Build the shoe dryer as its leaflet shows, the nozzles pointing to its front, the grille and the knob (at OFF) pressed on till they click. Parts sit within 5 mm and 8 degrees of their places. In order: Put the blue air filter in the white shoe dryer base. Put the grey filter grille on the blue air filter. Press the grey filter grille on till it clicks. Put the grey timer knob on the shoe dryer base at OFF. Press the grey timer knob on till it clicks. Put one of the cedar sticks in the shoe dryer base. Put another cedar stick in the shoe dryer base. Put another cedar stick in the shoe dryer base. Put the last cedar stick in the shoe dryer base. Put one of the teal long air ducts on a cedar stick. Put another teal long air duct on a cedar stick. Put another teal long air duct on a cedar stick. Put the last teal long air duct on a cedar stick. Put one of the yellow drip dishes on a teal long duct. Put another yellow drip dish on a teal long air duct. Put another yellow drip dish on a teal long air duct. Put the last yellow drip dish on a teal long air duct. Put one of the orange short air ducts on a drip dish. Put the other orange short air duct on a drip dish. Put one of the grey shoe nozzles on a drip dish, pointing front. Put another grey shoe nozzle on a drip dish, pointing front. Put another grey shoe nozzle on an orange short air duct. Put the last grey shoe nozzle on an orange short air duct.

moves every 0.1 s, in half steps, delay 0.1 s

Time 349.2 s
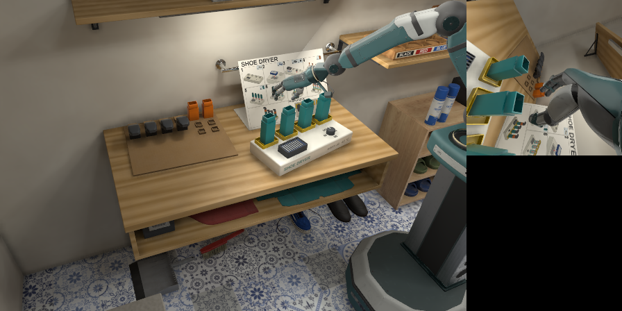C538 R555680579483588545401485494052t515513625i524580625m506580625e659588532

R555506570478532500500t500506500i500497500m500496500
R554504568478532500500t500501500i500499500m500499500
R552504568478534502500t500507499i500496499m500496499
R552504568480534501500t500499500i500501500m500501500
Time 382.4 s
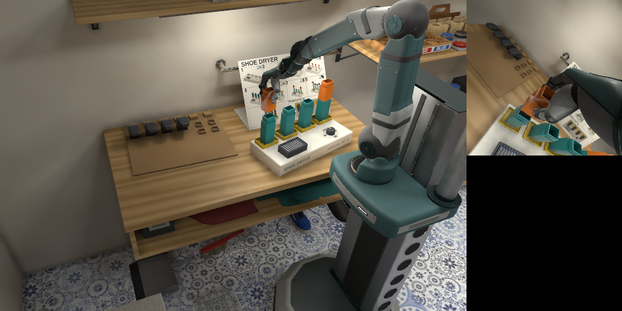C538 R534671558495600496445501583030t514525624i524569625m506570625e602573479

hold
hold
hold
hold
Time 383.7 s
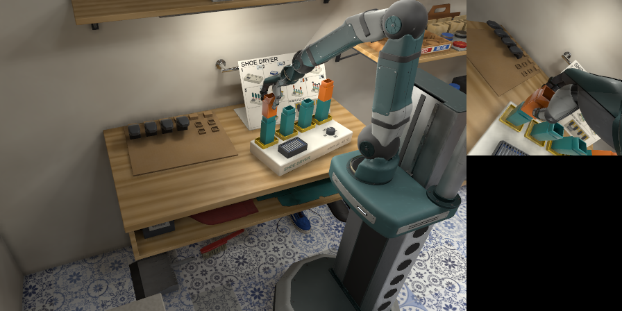C538 R536676557494600499444498583030t514525624i524569625m506570625e602573479

R498506498
R498506500
R500506500
R500508500
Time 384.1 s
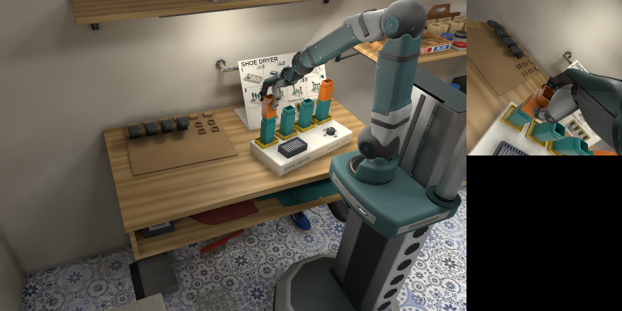C538 R535677557494600499444498583030t514525624i524569625m506570625e601573480

R500510500
hold
hold
hold
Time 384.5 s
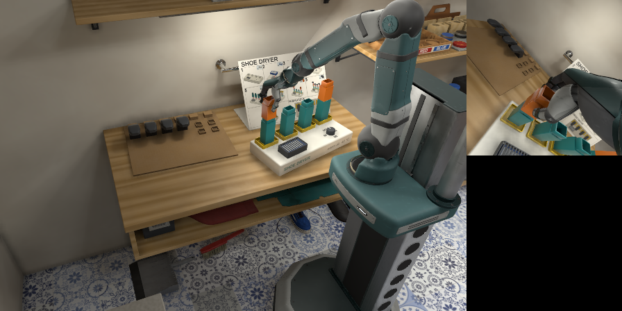C538 R535679557494600498444498583030t514525624i524569625m506570625e601574481

R500508500
R500516500
R500520500
R500518500
R500512500
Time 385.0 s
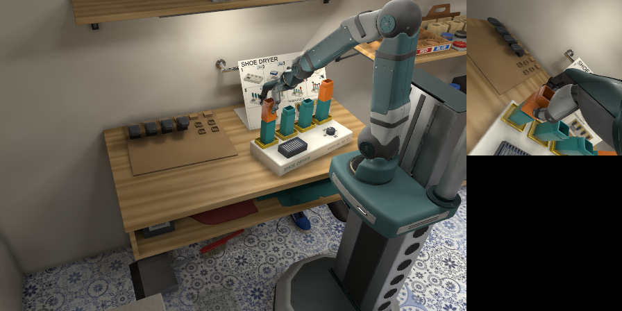C538 R535681557494600498444498583030t514525624i524569625m506570625e600574482

hold
hold
Rt502515496i499492498m500494498
Rt500499500i500499500m500499500
Rt500498500i500502500m500502500
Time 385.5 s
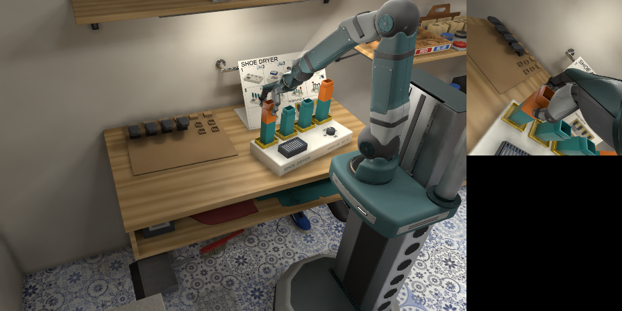C538 R535683557494600499444498583031t514524624i524570625m506570625e599574483

Rt500497500i500504500m500504500
Rt501494500i500507500m500507500
Rt501494500i500506500m500506500
Rt501496500i500503500m500502500
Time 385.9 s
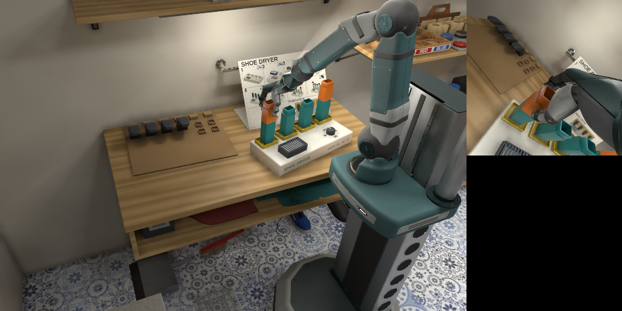C538 R535683557494600498444498583042t514519624i524575625m506576625e599574483

Rt500499500
Ri500499500
hold
R500488500t500501500
R500470500
R500450500
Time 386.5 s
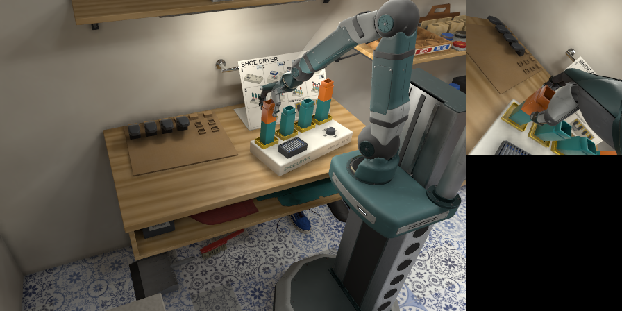C538 R535681557494600498444498583044t515517624i524576625m506577625e600574481

R500434500
R498420500500498500500
R494408501502496500500
R474430504506488497500t500494500i500507500m500506500
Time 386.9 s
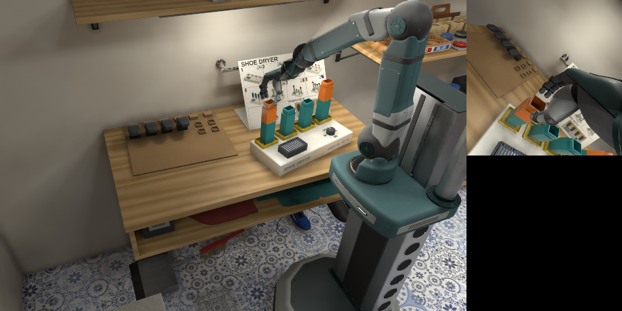C538 R535669557494600499444498583044t515517624i524576625m506577625e605573476

R443482512511476494500
R418526518515468493500i500505500
R408542520517466493500
R407542516519466493500
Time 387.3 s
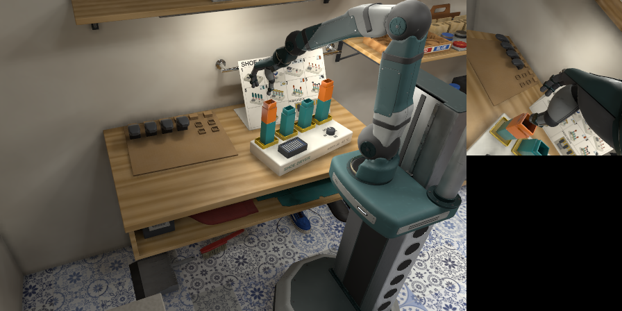C538 R522664560498600507429494570055t515512624i524583625m506582625e598574482

R405542515519466495500t500499500
R403542517519466495500
R401542517521466494500
R401544517523468494500
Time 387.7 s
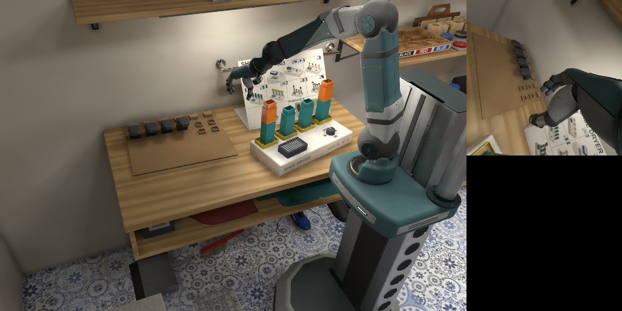C538 R505671564500598519415490552056t515511624i524583625m506582625e588577491

R400544518523468494500
R398544518523468494500
R396546518526468496500
R396546518526470496500
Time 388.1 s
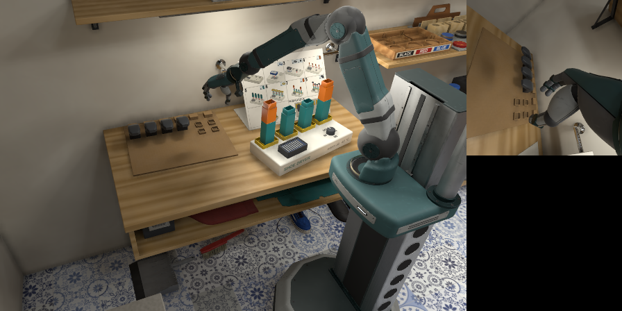C538 R484680569499594535405489529056t515511624i524583625m506582625e572585501

R396546518526470496500
R396548518526472496500
R396548520528472495500
R396546520528472495500
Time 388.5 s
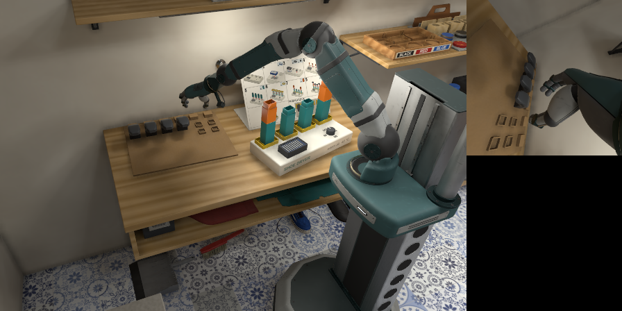C538 R459691575494585552400491503056t515511624i524583625m506582625e552603509

R398546520528474497500
R400546519528476497500
R404546519528476497500
R417538514524480498500
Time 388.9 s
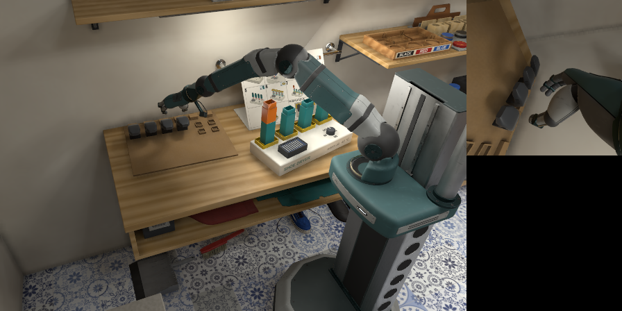C538 R438700580486574566402496483056t515511624i524583625m506582625e539623513

R439528509516486499500
R464516504510492500500
R486506502
R496500501
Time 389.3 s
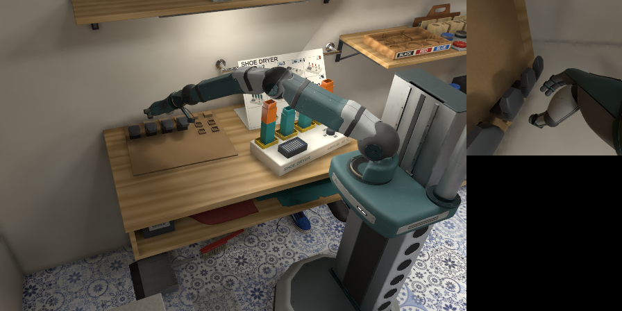C538 R427705582481567572403500474056t515511624i524583625m506582625e535634514

hold
hold
hold
B501500500
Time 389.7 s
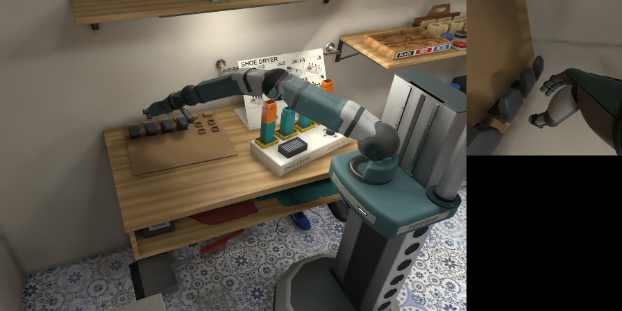C538 R426705583480566572404500474056t515511624i524583625m506582625e535635514

B509500500
B524500500
B539500500
B549500500
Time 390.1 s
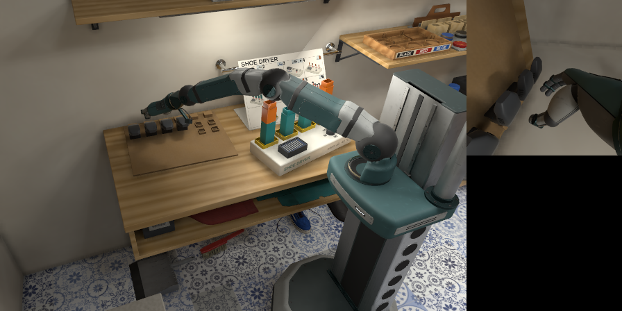C538 R420705580480566572404499474056t515511624i524583625m506582625e526634511

B550500500
B544500500
B531500501
B514500500
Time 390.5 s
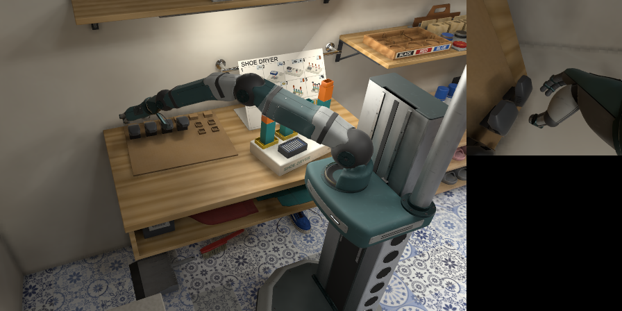C538 R401705572480566572404500474056t515511624i524583625m506582625e509635504

hold
hold
hold
hold
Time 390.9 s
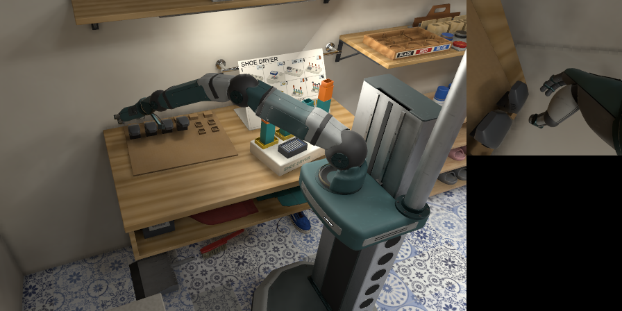C538 R400705572480566572403500474056t515511624i524583625m506582625e509635504

hold
hold
R502514498
R503528495
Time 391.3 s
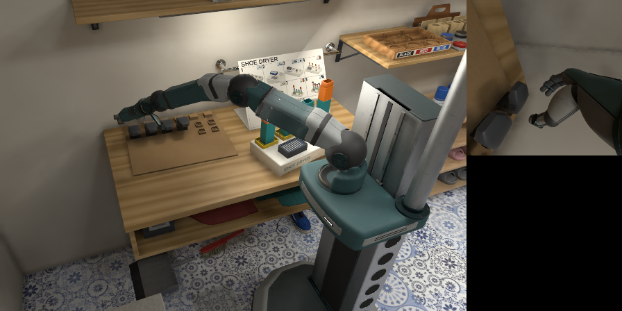C538 R400705572480566572404500474056t515511624i524583625m506582625e509635504

R503542495
R502548498
R500542500
R500530500
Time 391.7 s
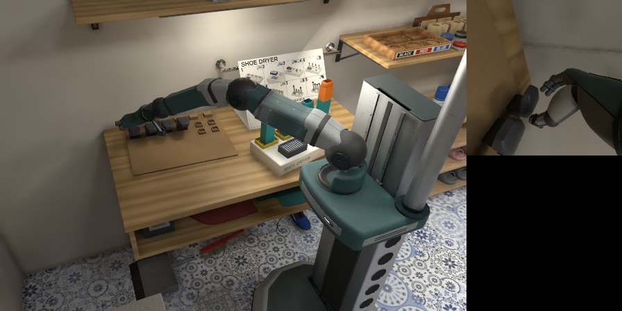C538 R401715571480566572404500474056t515511624i524583625m506582625e508640504

R500516500
hold
hold
Rt501506500i500494500m500494500
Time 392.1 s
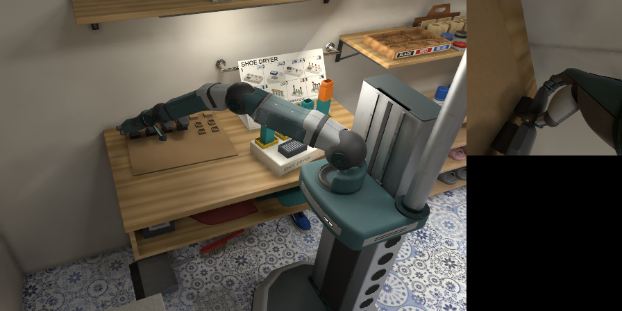C538 R400717571480566572404500474056t515511624i524583625m506582625e507641504

Rt500512500i500488500m500488500
Rt500508500i500492500m500492500
Rt500507499i499498499m500499499
Rt502518497i499495499m500495498
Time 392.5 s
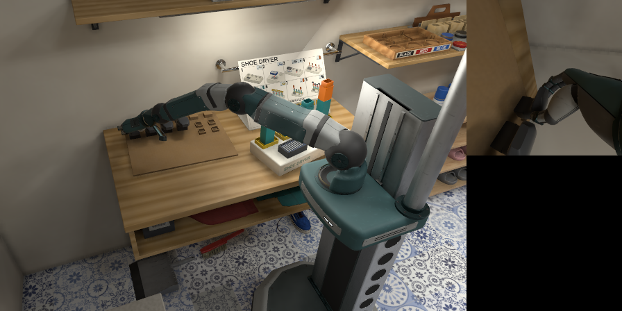C538 R401717571480566572404500474042t515517624i524574625m506575625e507641504

Rt503530492i498488498m500488496
Rt503530491i499487497m499486496
Rt503532490i499483496m499482495
Rt503532490i499482496
hold
Ri498484496
R500496500
